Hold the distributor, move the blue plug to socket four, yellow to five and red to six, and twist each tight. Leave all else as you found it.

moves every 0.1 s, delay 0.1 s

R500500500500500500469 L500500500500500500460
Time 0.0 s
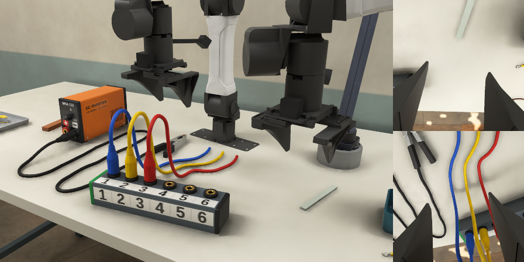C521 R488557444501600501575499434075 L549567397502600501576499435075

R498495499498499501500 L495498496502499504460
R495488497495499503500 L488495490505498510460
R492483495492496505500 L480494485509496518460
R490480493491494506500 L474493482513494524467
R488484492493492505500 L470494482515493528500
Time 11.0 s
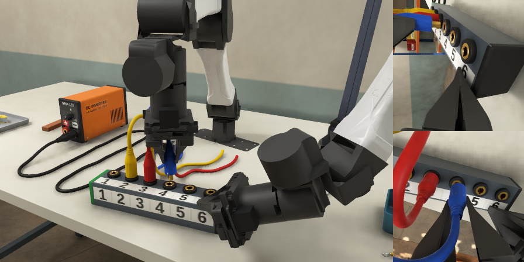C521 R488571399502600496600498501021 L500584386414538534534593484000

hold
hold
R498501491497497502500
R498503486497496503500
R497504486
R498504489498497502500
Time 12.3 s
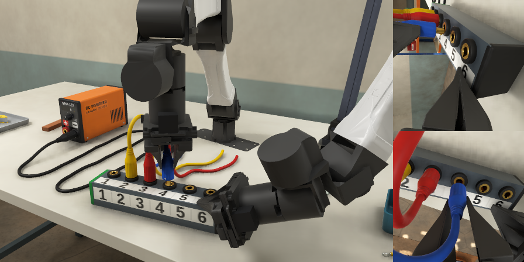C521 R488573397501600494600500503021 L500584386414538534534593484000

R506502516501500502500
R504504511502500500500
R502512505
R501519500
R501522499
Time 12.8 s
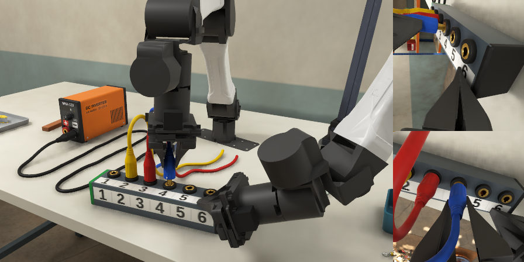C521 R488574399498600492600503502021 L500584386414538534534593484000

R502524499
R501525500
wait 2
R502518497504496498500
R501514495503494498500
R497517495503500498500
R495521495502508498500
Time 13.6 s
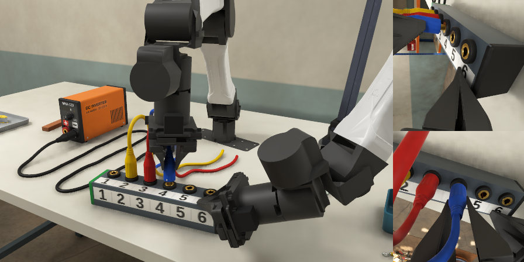C521 R488575398498600493600502505021 L500584386414538534534593484000

R500521495501505498500
R503521495500498499500
R503521496501495499500
R502521496
hold
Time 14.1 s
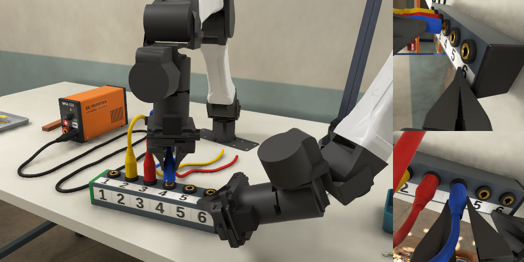C521 R488575398498600492600502502021 L500584386414538534534593484000

R502521496501498498500
hold
hold
R499516495504499497500
R497511495505499496500
R501509494504497497500
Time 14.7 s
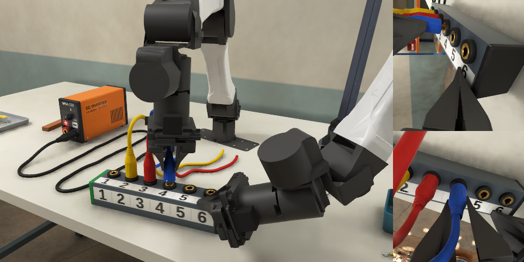C521 R488575398498600492600502502021 L500584386414538534534593484000

R503508494500496498500
R500507496498499499500
R498509497498502499500
R499510497
R500510497499502498500
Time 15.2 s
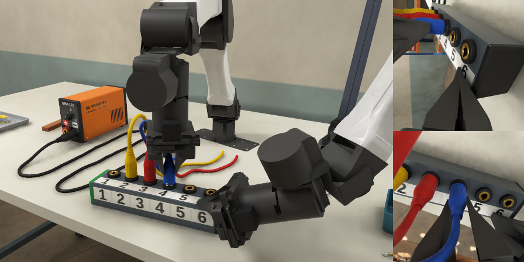C521 R488576398500600496600501503021 L500584386414538534534593484000

hold
hold
hold
hold
hold
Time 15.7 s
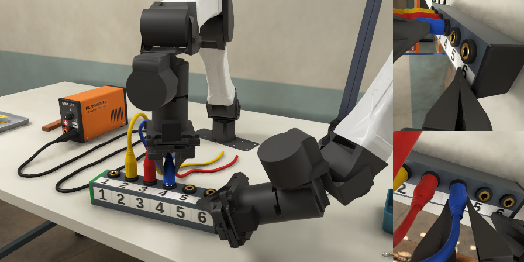C521 R488576398500600496600500503021 L500584386414538534534593484000

hold
R499508498500515497500
R498506499501529496500
R497506499502537496500
R497505499502538496500
R497502500500537497500
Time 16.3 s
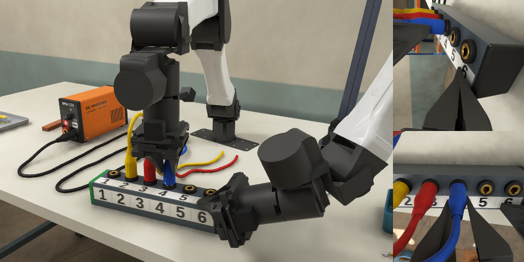C521 R487576398500600496595499470021 L500584386414538534534593484000

R497500500499537497500
R497500501498537498500
R497500501498536498511
R497500501499525498500
hold
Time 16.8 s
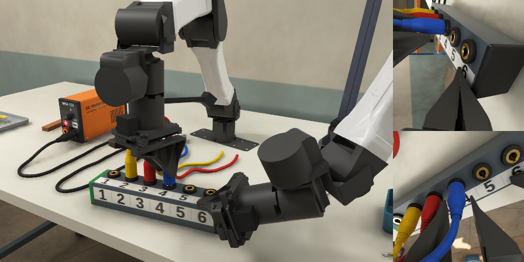C521 R486576397499600493564496424031 L500584386414538534534593484000

hold
R500500505501498499500
R503502504501481500500
R505503502501462500500
R505501505500449501500
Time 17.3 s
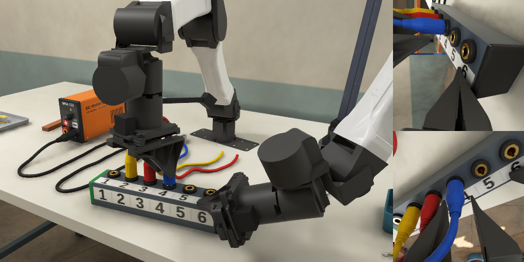C521 R486576397499600493566495425031 L500584386414538534534593484000

R503500507500446503500
R501501508501446504500
R501501508501446504500
R500500506500446504500
R500499505499447504500
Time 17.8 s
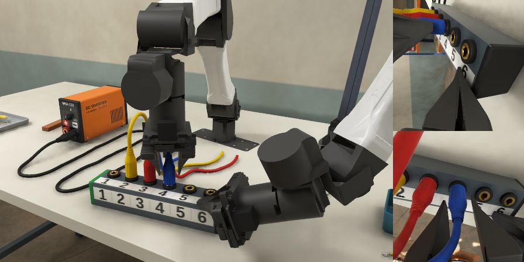C521 R488577398502600493600498500031 L500584386414538534534593484000

R499500503499447504500
R498500502499447504500
R498499501498447504500
R499498501498450504500
R499498500498465503500
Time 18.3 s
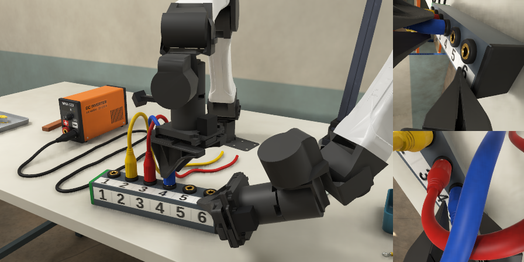C521 R488577400503600494560503580031 L500584386414538534534593484000

R499498498
R499498498498495501500
hold
hold
R492498499499500502500
R486498500499501503468
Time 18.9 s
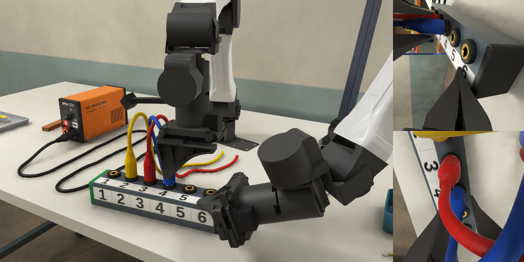C521 R488577400503600495541504591032 L500584386414538534534593484000

R487498500
hold
hold
R491499501500503502500
R496502500501515501500
R500505500503529500500
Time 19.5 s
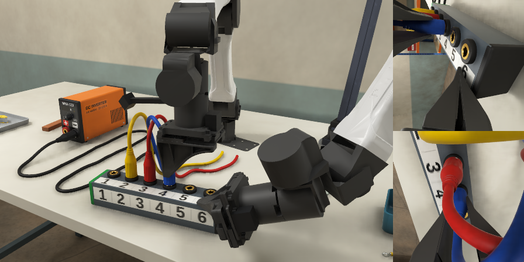C521 R487577400502600495541504591021 L500584386414538534534593484000

R499505500504539499500
R497505501503542499500
R496505500502542499500
R496505500502542499500
R496505499502542499500
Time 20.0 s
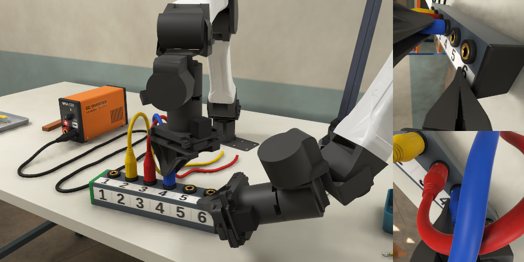C521 R487577400501600496583501556021 L500584386414538534534593484000

R496505499502541499500
R496505499501541499500
R495505499501541499500
R495505499501542499500
R495504499501544498500
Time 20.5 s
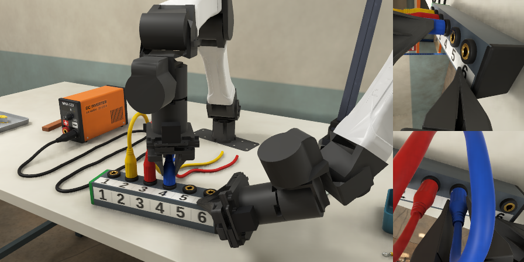C521 R487577399500600496600500504021 L500584386414538534534593484000

R495502501500546499500
R495499503500544499500
R496499504500533500500
R497500505501520500500
R497500506
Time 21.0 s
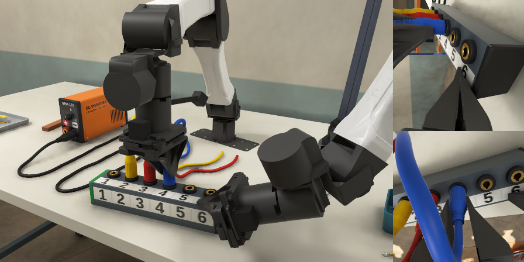C521 R487577399500600494585497448021 L500584386414538534534593484000

hold
R497500506502507500512
hold
hold
hold
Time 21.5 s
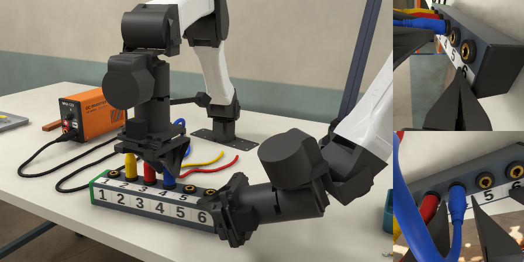C521 R487577398500600494581497441032 L500584386414538534534593484000

R496499505
R497494495501500500500
R494488484500497501500
R481478478497502501500
R467473479494510502511
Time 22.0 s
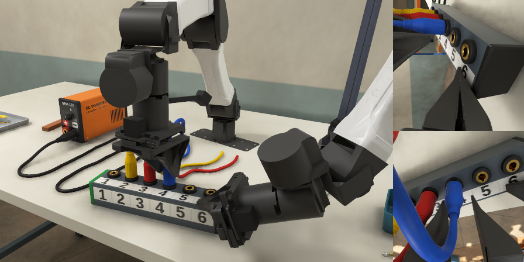C521 R487576397500600493580496440033 L500584386414538534534593484000

R455475494493515501500
R450481511495516501500
R459488525499511500500
R473494531502505499500
R490496532504501498500
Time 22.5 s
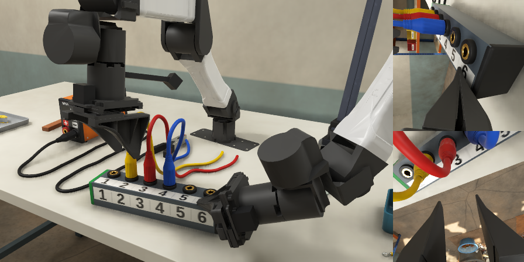C521 R468565394495599484569492428044 L500584386414538534534593484000

R502497528505502497500
R503502517503515497500
R500511508502530496500
R500517505501544496500
R502520506500552496490
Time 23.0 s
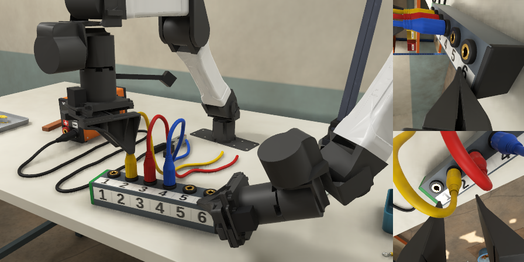C521 R467568404498600493554495416044 L500584386414538534534593484000

R505517507499558496500
R505513505499560497500
R504508502499553498500
R503505501500541498500
R502505501500524498500
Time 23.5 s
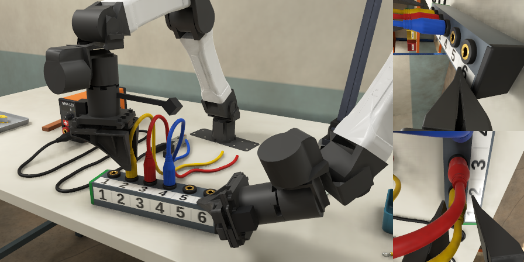C521 R468576406499600494478494403034 L500584386414538534534593484000

R502504502501511499500
hold
hold
R501503502500501500466
hold
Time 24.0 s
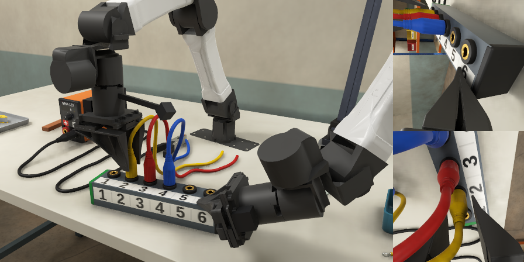C521 R468577406499600494451495413034 L500584386414538534534593484000

R501502501
hold
R501502500501498500500
R504502499501485499500
R505502498501470499500
R506502498501458499500
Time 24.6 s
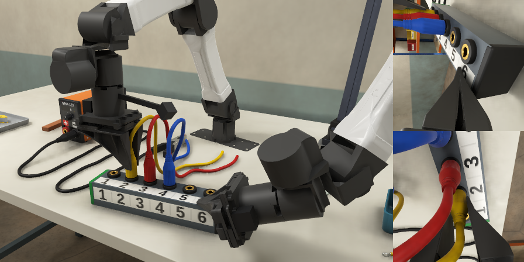C521 R469577406500600494458495410021 L500584386414538534534593484000

R505501498501455501500
R505501498500455502500
R505501498499456502500
R504502498499457501500
R504502498499457501500
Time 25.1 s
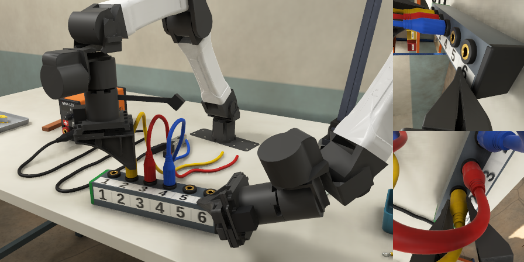C521 R470577406502600495521495402021 L500584386414538534534593484000

R504502498499458502500
R504502498499459502500
R504502498500459501500
R504501498500459501500
R504499498498459501500
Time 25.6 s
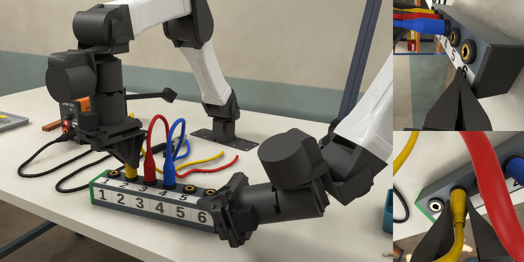C521 R470577407501600495575496434021 L500584386414538534534593484000

R504497499497460502500
R504497499497460503500
R504497499497460503500
R504497499498460502500
R504497499498462502500
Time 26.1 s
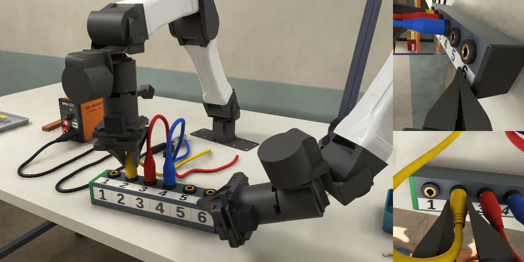C521 R470577407501600494600499492021 L500584386414538534534593484000

R504497498498474502500
hold
R504496498498494500500
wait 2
R500492499498503500500
R496488499498511501500
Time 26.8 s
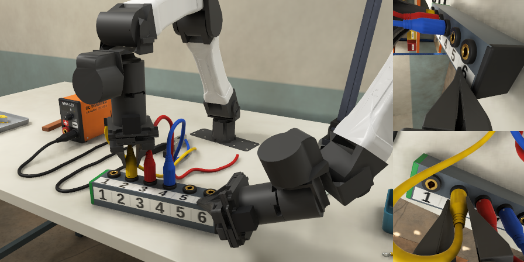C521 R469577407501600494599500516021 L500584386414538534534593484000

R495483499497512502500
R496480498496507503500
R496478498496503503500
R496478499496502503500
R496477499
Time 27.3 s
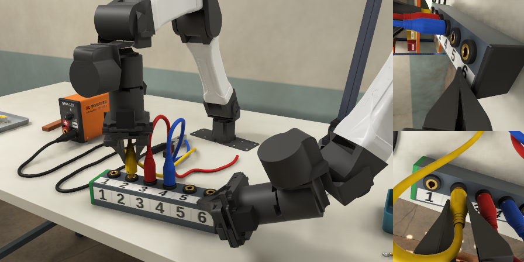C521 R469575408499600493600501504021 L500584386414538534534593484000

R496479500
R496482500
hold
hold
hold
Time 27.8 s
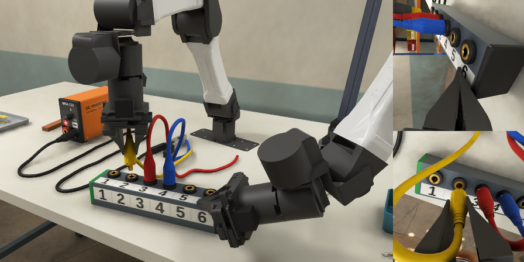C521 R469571408499600493600501503021 L500584386414538534534593484000

R495484501499500501500
R494479506500500501500
R497476522499500501500
R503480540498499502500
R513484553
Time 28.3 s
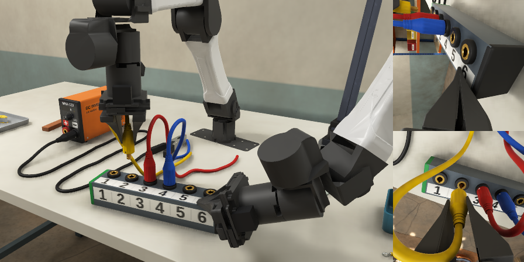C521 R468566412499600493600501503021 L500584386414538534534593484000

R523488553497499502500
R537494543
R548499531499500500500
R556501514501500499500
R558501499
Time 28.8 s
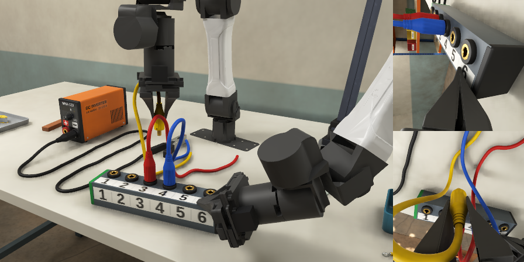C521 R481562431499600491600502503021 L500584386414538534534593484000

R556500486502500499500
R554499478503500499500
R544499467
R530499455501500500500
R507499449501500500500
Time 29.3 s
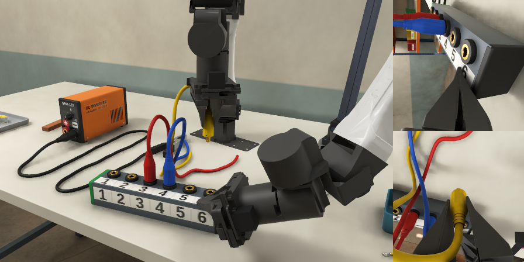C521 R508563422502600495600498504021 L500584386414538534534593484000

R486499447
R473501449500501500500
R469506453
R474516467
R481525481502499500500
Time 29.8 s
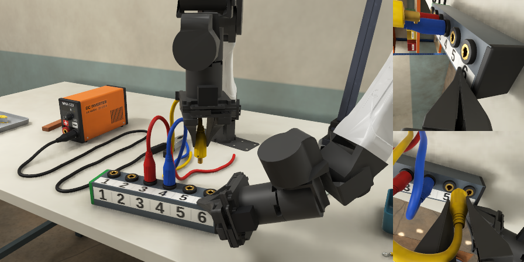C521 R501564398502600494600498503021 L500584386414538534534593484000

R489518494501499500500
R493506496498499500500
hold
R497500500498499501500
hold
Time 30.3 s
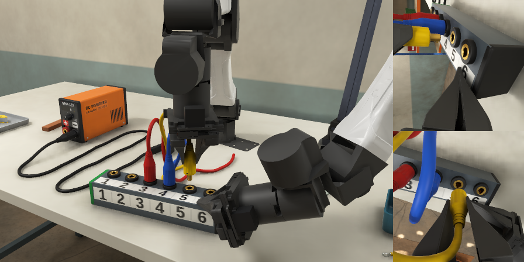C521 R497570396502600495600498503021 L500584386414538534534593484000

hold
hold
R499497498
R500499497497498502500
R499501498
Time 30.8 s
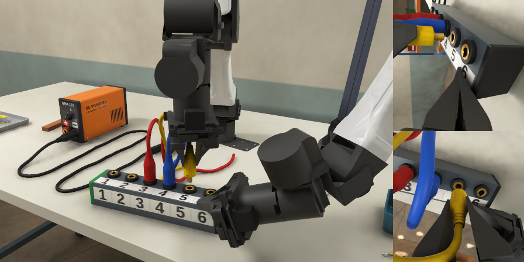C521 R497571396502600495600498503021 L500584386414538534534593484000

R499502498
R499503499
R499503499
R500505499
R499508499499498501500
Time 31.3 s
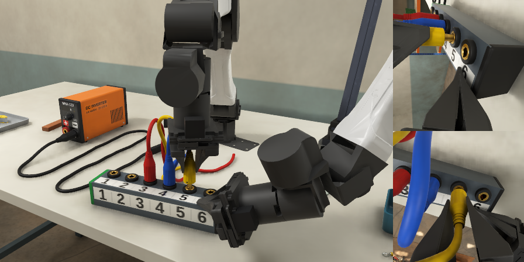C521 R497574396501600495600499504021 L500584386414538534534593484000

R499511499
R499510499
R499507500499499501500
R500506500500499501500
hold
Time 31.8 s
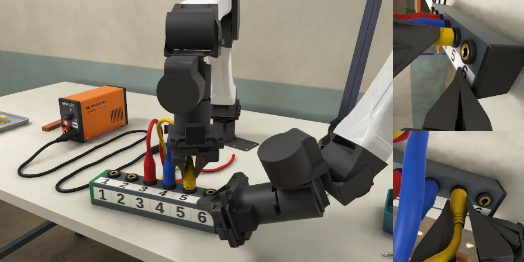C521 R497577396501600494600499504021 L500584386414538534534593484000

hold
hold
R497506499502514500500
R496505499504529499500
R497505499504537498500
R497504499503539499500
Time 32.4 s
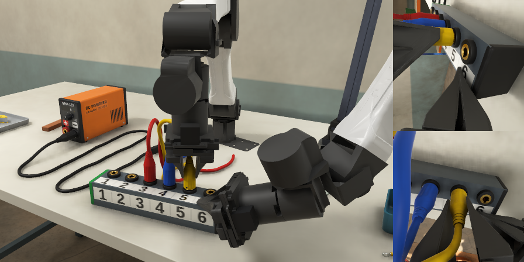C521 R497577396501600495599498488021 L500584386414538534534593484000

R496502499500539499500
R496500498499538500500
R496500499499538500500
R495500499499536500511
R496500499499525500500
